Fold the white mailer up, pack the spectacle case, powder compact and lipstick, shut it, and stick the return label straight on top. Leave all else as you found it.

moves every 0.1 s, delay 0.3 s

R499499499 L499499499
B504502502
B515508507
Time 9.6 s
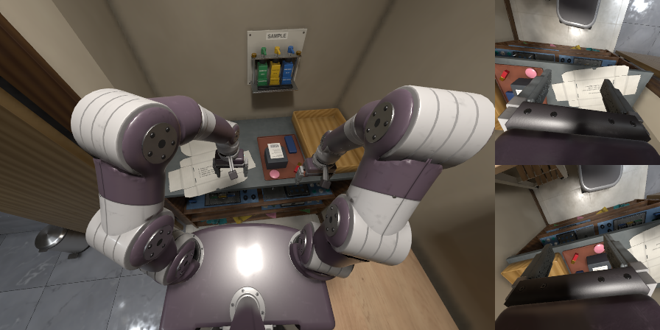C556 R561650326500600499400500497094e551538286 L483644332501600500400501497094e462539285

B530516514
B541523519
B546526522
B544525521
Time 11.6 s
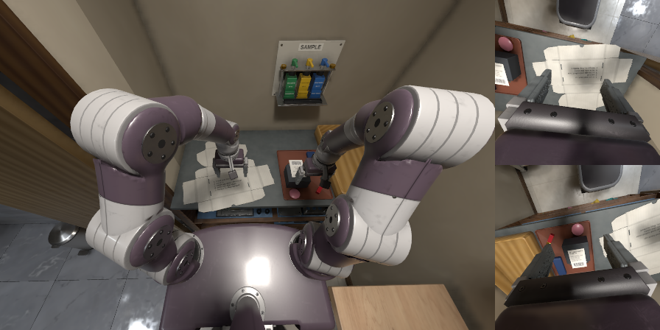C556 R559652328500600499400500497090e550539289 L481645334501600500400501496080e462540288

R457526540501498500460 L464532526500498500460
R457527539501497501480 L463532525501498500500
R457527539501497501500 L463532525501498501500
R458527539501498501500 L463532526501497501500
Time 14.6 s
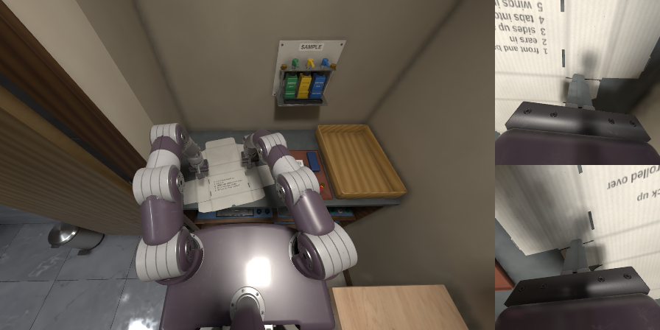C557 R502715383500600500401500487000e519610335 L433714368500600500401500486000e439596332

hold
hold
R501506498
R502505498 L501505500
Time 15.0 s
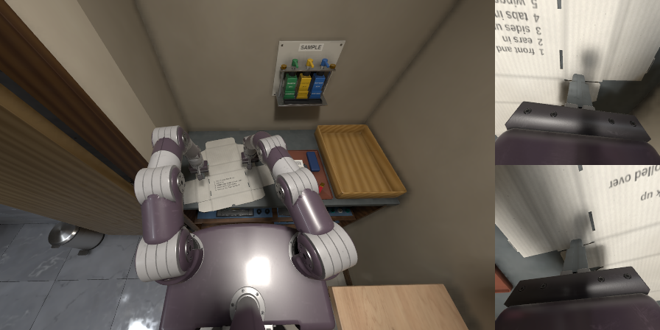C556 R501715385500600501401500487000e519612337 L432715369500600501401500486000e439598334

R504504499499503500500 L502505507499503500500
R507504500499506500500 L504504514500506500500
R509504500500507500500 L505505519500507500500
R510504500500507500500 L506505520500507500500
R510504500500507499500 L506505521500508500500
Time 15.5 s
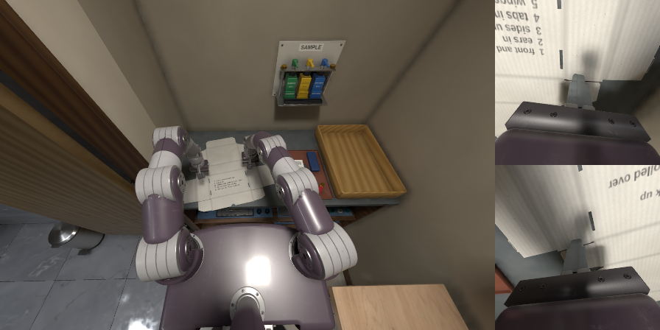C556 R503715385500600500400500491000e520612337 L433715372500600500400500490000e440599335

R509504500500506499500 L506505519500507500500
R506504500500504500500 L504505512501504500500
L503505505
hold
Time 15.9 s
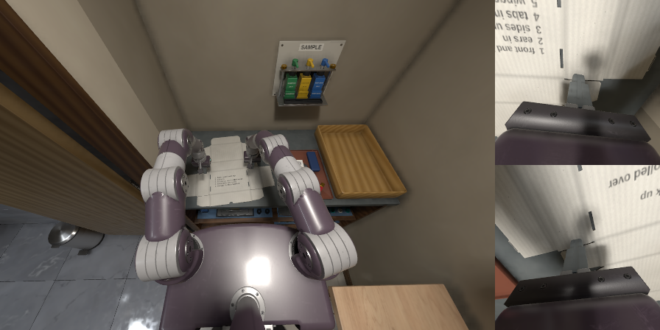C556 R505715386500600500400500501000e522611337 L435715379500600499400500501000e442604336

hold
L502504501
R503505499 L502504502500501500500
R505505499500502499500 L504504507500503500500
R507505499500504499500 L505504512500504500500
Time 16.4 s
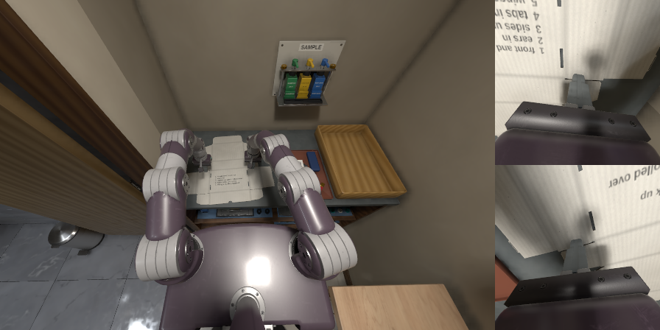C556 R506715386500600500400500503000e522611337 L435715381500600500400500502000e442604337

R507505499500506500500 L506504514500505500500
R507505499500506500500 L507504514500506500500
R506505498 L505504509
L503504504
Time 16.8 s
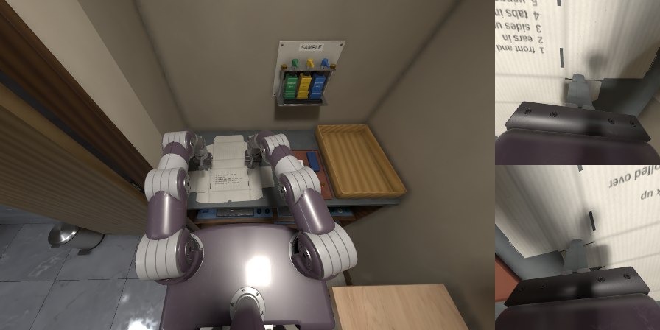C556 R507715386500600500400500508000e523611338 L436715384500600500400500507000e443607337

L502504501
hold
R503504498 L502503500
R502498498 L502497499
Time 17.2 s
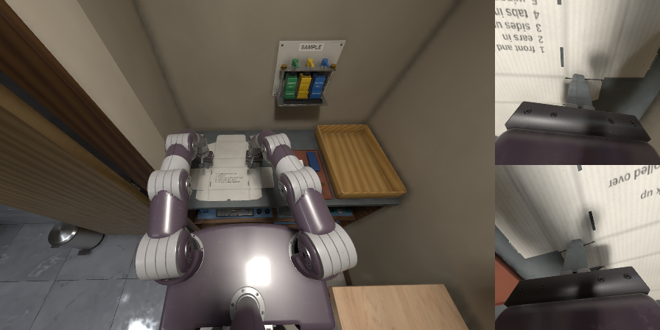C556 R508715386500600501401500511000e523610338 L437715387500600500401500511000e443609337

R504492500 L499492499
R514491506500496500500 L486491503500496500500
R527494511500492500500 L472494508500493500500
R533497515500491500500 L465498510500491500500
R531499516500492499500 L467500510500491500500
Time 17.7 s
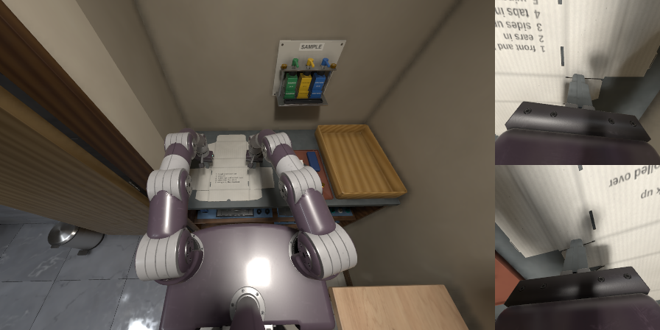C557 R509713385500600500401500510000e525608336 L436714386500600500401500510000e442607335

R519504509500495499500 L480504506
R507507502 L494507502
R501507499 L500506499
R499505498 L502504498
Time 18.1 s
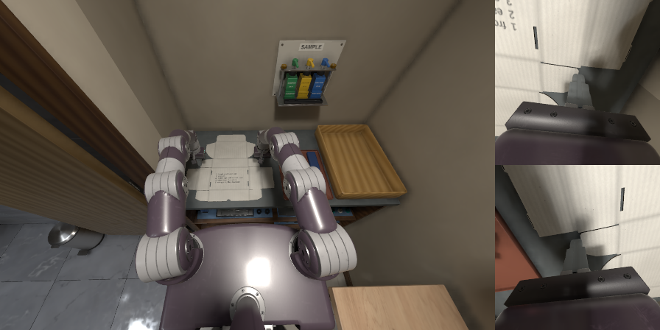C557 R521713392500600500400500498000e532612339 L422713390501600499400501498000e435615335

R495503498 L506503498
R492500499 L509501499
R494500499 L508500499
R498500499 L505500498500500500500
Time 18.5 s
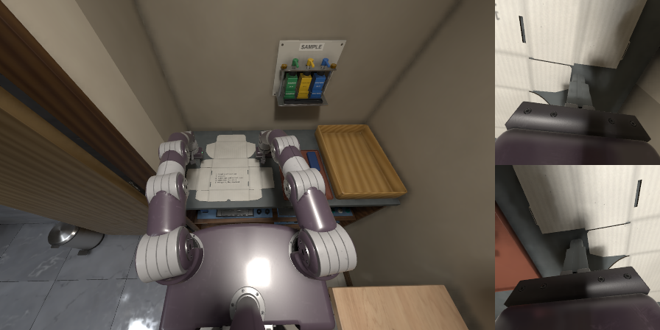C557 R522716392501600500400500498000e531615339 L422716391500600500400500498000e435618335

hold
hold
R498500499 L505500498
R497500499
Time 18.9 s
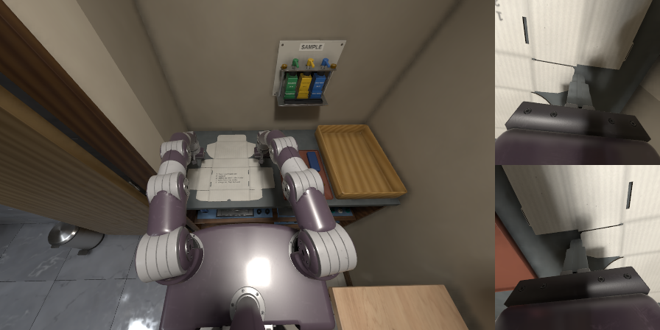C557 R520716392501600500400501498000e531616339 L424716391500600500400500497000e436617336

L506501499
L506501499500500499500
hold
hold
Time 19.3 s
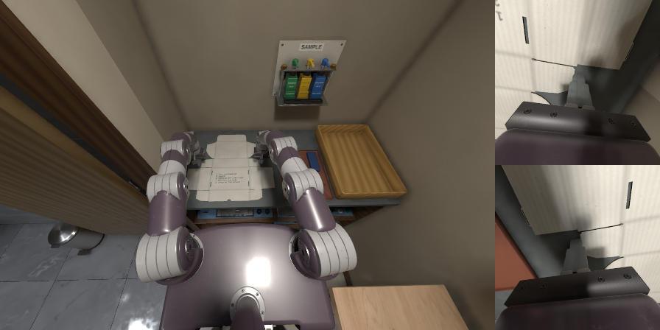C557 R520716392501600500400501498000e530616339 L424716391499600500400499497000e436617336

R497496499 L506496499
R497491499 L506492499
R496486499 L507486498
R494483498 L508483498
R492480498 L509480498
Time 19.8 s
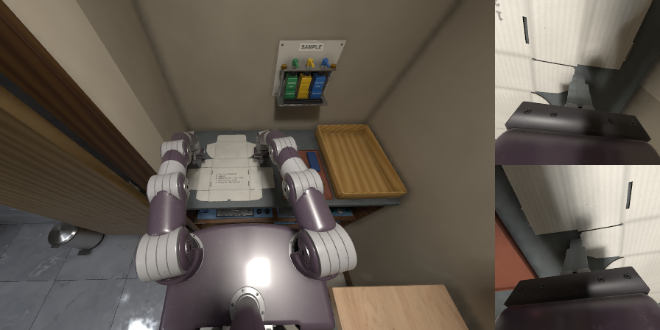C557 R520715392502600499400502498000e530614338 L424715391499600500400499497000e436615336

R490479499 L511479498
R487480499 L514481498
R489484499 L512485498
R505495499 L496496498
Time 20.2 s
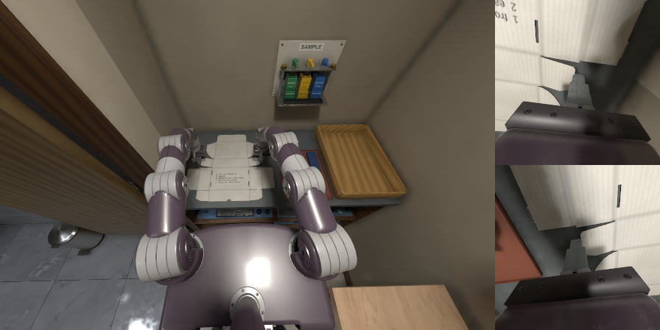C557 R518708392501600500400501498000e529607338 L426708391499600500400499497000e438607336

R522508499 L480508499
R522521499 L480521499
R513529499 L489528499
R505521499 L496520498
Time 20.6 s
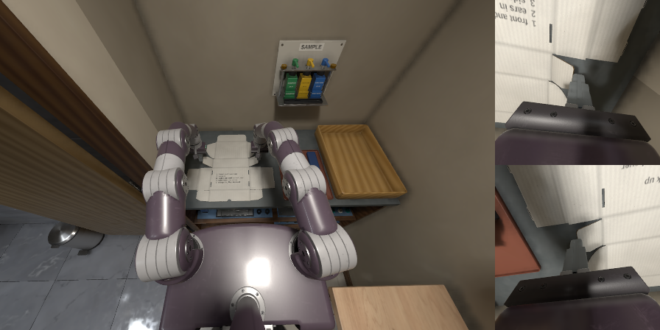C557 R517704392501600500400501498000e530605338 L426704391500600500400500497000e436606336

L499506499
hold
hold
hold
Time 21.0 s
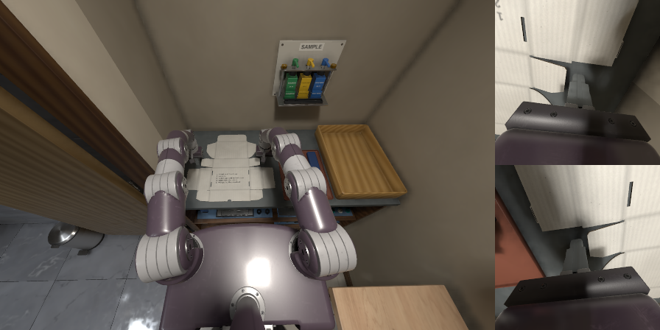C557 R522713392500600499400500498000e532612338 L421714390500600500400500497000e435615335

hold
R498499498500500501500 L508500499500500499500
R495499497500500502500 L515500498
L512499498500500499500
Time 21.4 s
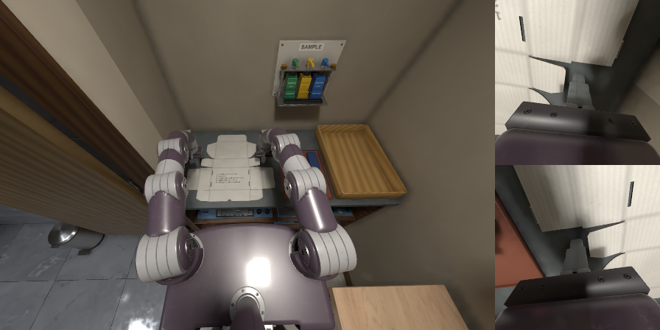C557 R522713392500600500400500498000e532612339 L421713391500600500400500497000e435615335

R499498498501500501500 L505497499
R497493499501500503500 L504493499501500497500
R493487499500500506500 L507487499501500493500
R489482499500500510500 L512482498500500490500
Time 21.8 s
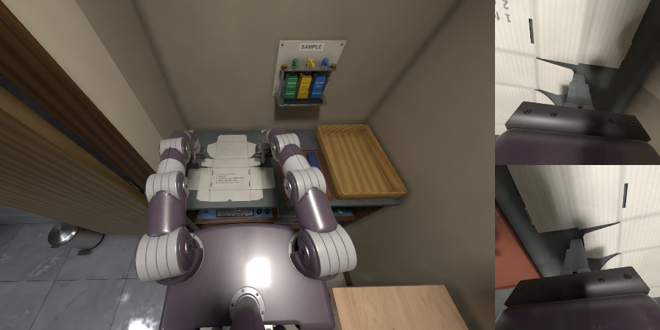C557 R521713392499600500400499498000e531611338 L425714390502600500400502497000e436614336

R485480498500500513500 L517479498500500487500
R479481498499500514500 L523480498500500486500
R473483498499500513500 L528483498500500487500
R470489499500500509500 L531489499500500492500
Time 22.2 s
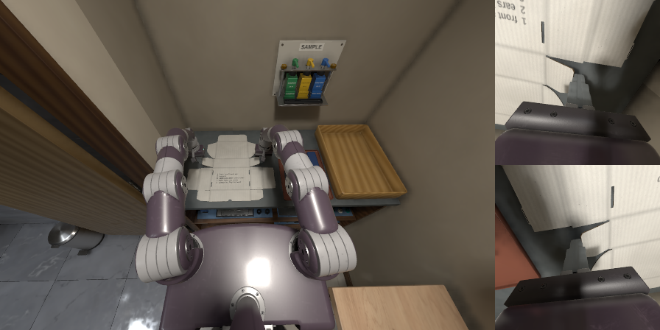C557 R517707392488599500401488498000e534605338 L429708391513599501401513497000e434609335

R469496499 L532496499
R470503498 L532502499
R472509498 L529508499
R476514498 L525514499
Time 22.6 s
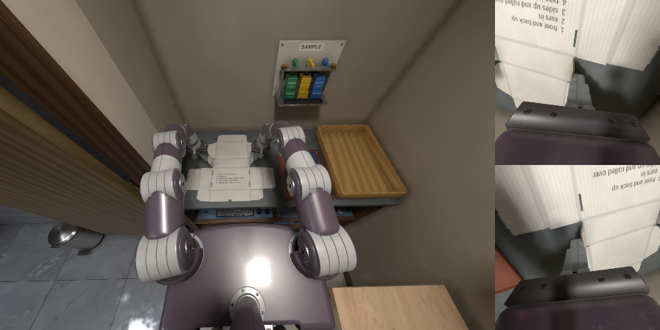C557 R505702391473596499404473498000e531604338 L441702391527596501404527497000e438605335

R480517499 L520517499
R486519499 L515518499
R491517499 L510517499
R496510498 L505510499
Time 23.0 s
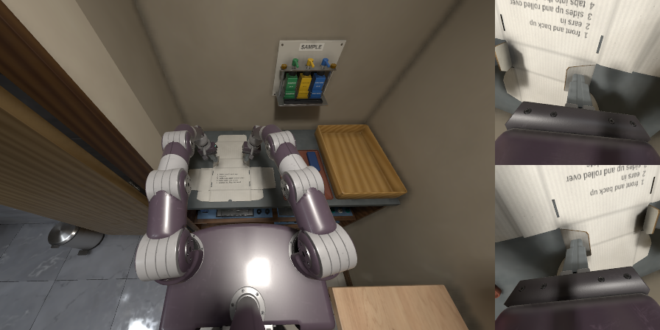C557 R494706391473596499404473498000e524612337 L452707391527596501404527497000e444609337

R500500498 L502500498
R502479499 L499479498
R506461497 L495461496
R515455487500500497500 L486455486500500502500
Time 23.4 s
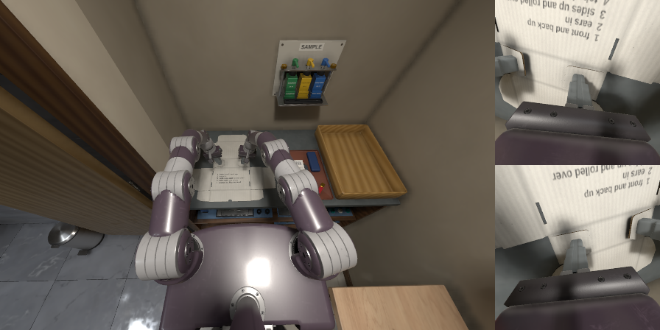C557 R490712391473596499404473498000e523617336 L456713391527596501404527497000e445613336

R524460474500500494500 L478460473500500505500
R530474462500500492500 L472474462500501507500
R533489454499500491500 L469489454499501508500
R533502451499500491500 L470502449499500509500
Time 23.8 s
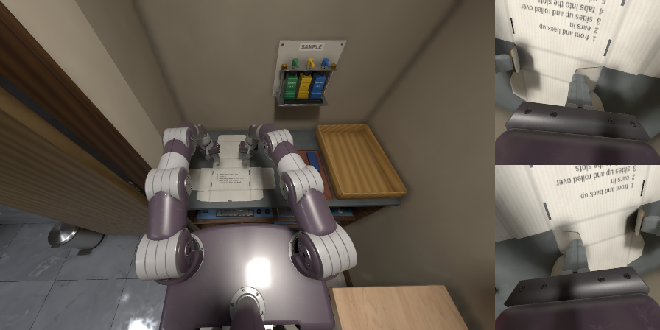C557 R494698388475597500403475498000e525595334 L452698387525597501403525497000e443593333

R531510450499500491500 L472509449499500509500
R530513449499500491500 L473513448499500509500
R529514448499500491500 L473513448499500509500
R528514450500499492500 L475513450499500508500
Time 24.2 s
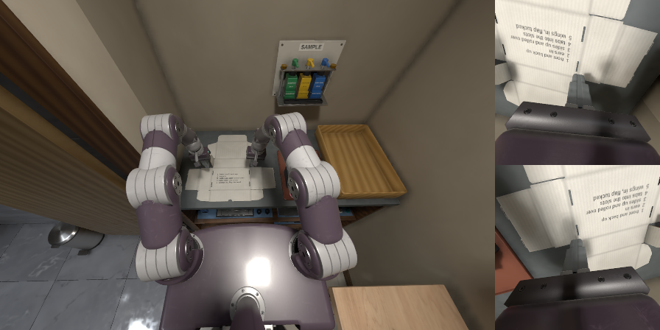C557 R508695370487599501401487498000e527581329 L439695369514599501401514498000e439581327

R526515454500499494500 L477514454499500506500
R520519465e502502498 L483519465e485509501
R514524476 L488524476
R508527488499500499500 L494526487
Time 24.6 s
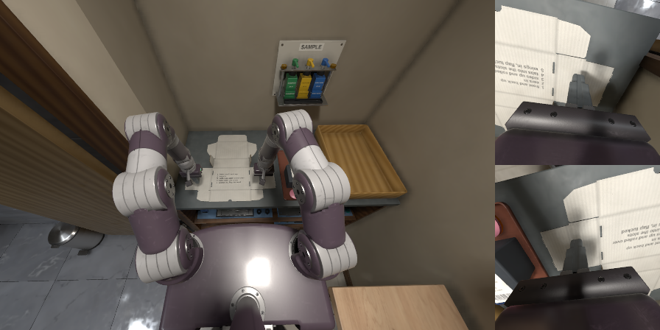C556 R520701349498600501400498498000e528578326 L428701348502600500400502497000e433579323

R503524495 L498524495
R500515498 L500515498
R500508499 L501508499
R501505498 L501505499
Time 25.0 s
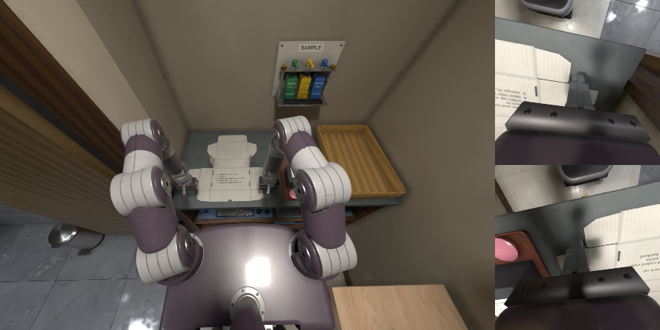C556 R525712341500600500400500498000e528587328 L424712339501600499400501497000e429588325

R501505499 L501505499
R501503500
hold
hold
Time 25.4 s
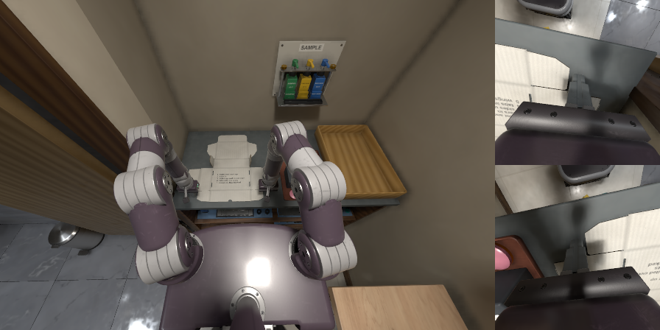C556 R525716340500600500400500497000e528590329 L424717339501600500400501497000e429590326

R496501499 L507501499
R493500498 L512501499
R494500498 L511501499
hold
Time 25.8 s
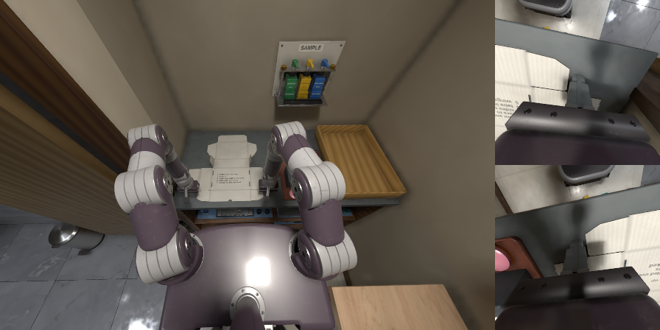C556 R524716341500600500400500498000e527590330 L424717340500600500400500497000e430591327

hold
hold
R499496498 L503496499
R498491498 L504492499
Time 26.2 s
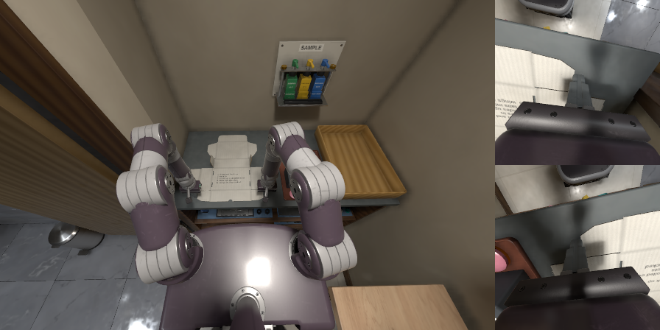C556 R523716340501600500400501498000e527590329 L427717340500600500400500497000e431590327

R497486499 L505486499
R495483499 L506483498
R493480499 L507480498
R491479500 L509480498
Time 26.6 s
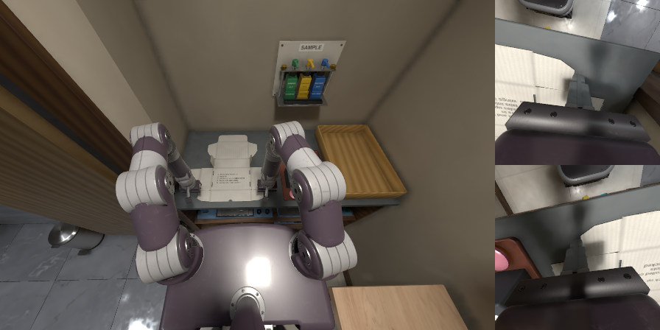C557 R523714340501600500400501498000e526587327 L427715339500600500400500497000e432587326

R488481500 L512481499500500500500
R489484499 L511484499
R504495499496500501500 L496495499496500500500
R520508500492500501500e515509517 L481507500492500499500e494504501
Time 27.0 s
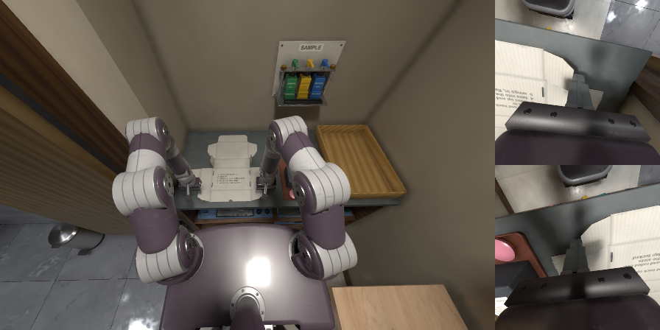C556 R520706340501600500400501498000e525580324 L430707339500600500400500497000e435580324

R520522501491500500500e512509513 L481521500491500499500e485526511
R512529500492500500500e508532517 L489529500491500500500
R505521499495500500500e503523512 L495521499
R502507499
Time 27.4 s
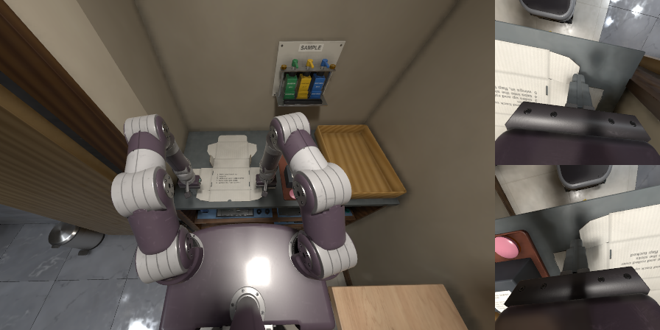C556 R523706340500600492400500497000e528583329 L426707340500600493400500497000e432584326

L501499497
R501499497500500500500 L501499497500500500500
hold
hold
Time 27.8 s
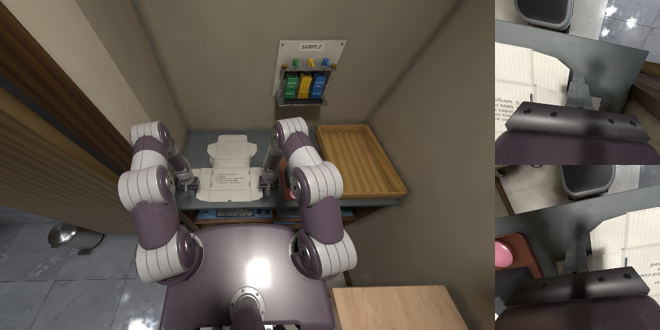C557 R525713340500599486400500497000e529588331 L425714339501599486400500497000e431589327

hold
hold
R495499496500501501500 L504500499500501499500
R490499495 L507502499
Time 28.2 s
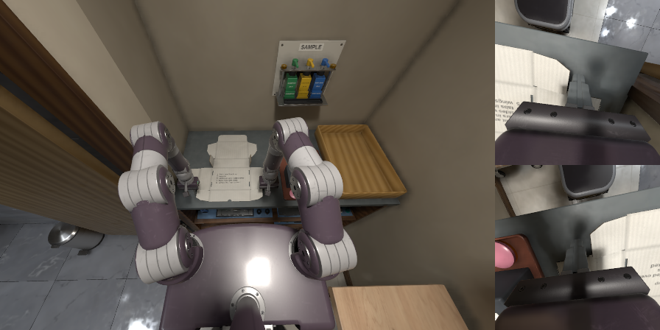C557 R525713340500599486400500497000e529589331 L424714339501599486400500497000e431590328

R492499496500501501500 L506502500
R497498498 L503499500501500499500
R497493499500500504500 L504493499501500496500
R494488499500500507500 L507487499500500494500
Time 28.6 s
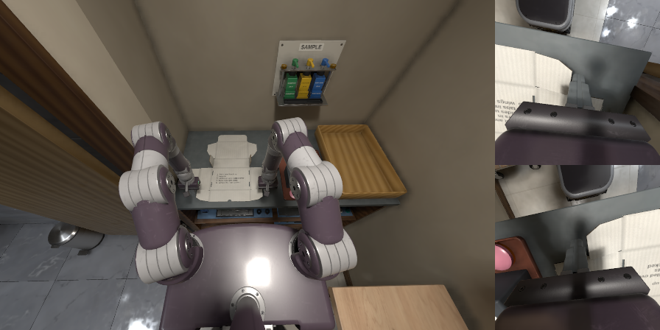C556 R522713339500599486400499498000e527588331 L426714339501599486400501498000e432590328

R490483499500500510500 L512481498499500490500
R485480499500500512500 L518477498500500487500
R478480500500500514500 L524478498500500486500
R472483500500500514500 L529482498500500487500
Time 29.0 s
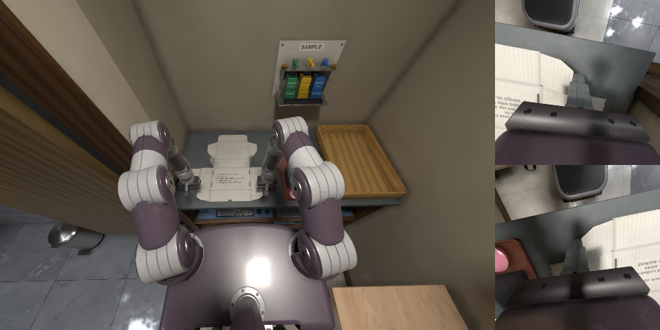C557 R520710339492599486400492499000e530585329 L428711339508599486400508498000e430586326

R469489500500500509500 L531489501500500491500
R468496500 L532496501
R470503500 L531503500
R472509500 L529509500
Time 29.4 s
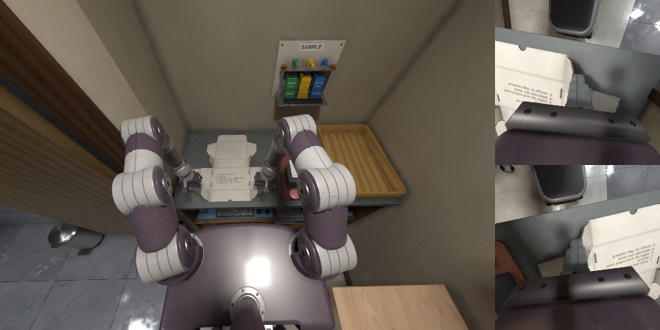C556 R510702339474596486404474499000e530581325 L439702340526596487403526498000e432581325

R476514499 L525514500
R480518499 L520517499
R486520499 L515519499
R491519499 L511519499
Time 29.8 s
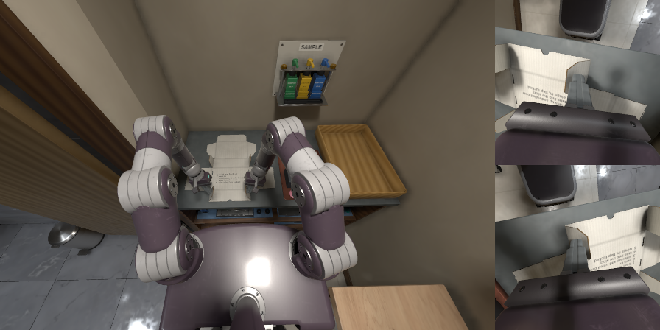C556 R497704339474595485404473499000e521585325 L451705340527595486404528498000e441584327

R496512499 L506512499
R499501499 L502501499
R501484500501498500500 L500483499
R501469502502495501500 L498466499501502500500
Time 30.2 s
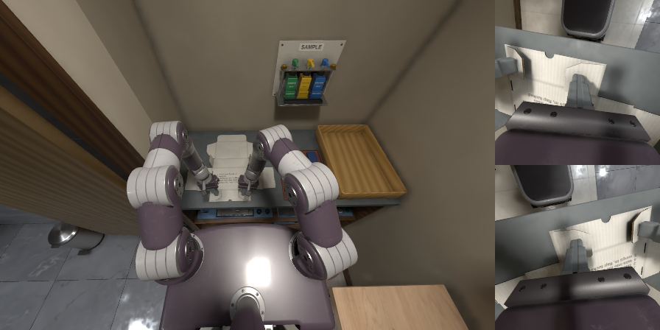C557 R492713339473595485404473499000e517593326 L457713340528595486404528498000e444591329

R498466506505485501500 L496463498503513501500
R493473510508474501540 L495470496505526502500
R488484515510469501540 L491476495507532502500
R483492520510468501540 L487480493507533502500
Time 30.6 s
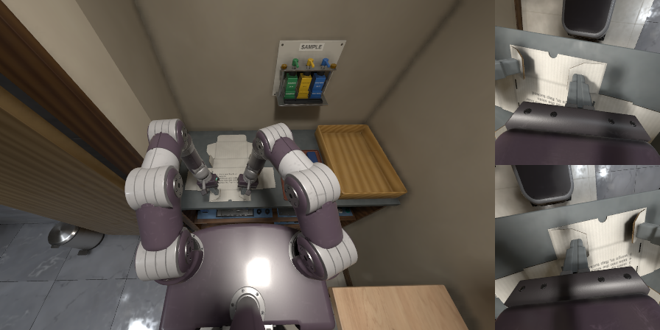C557 R492705340473595486404472493000e518584323 L457704340527595487404527502000e444581326

R481498521510468501540 L484484490507534503500
R481500522511468501540 L482488487507534503500
R481501521511468501514 L483493483506533503500
R481502520511469501500 L486498481506533503500
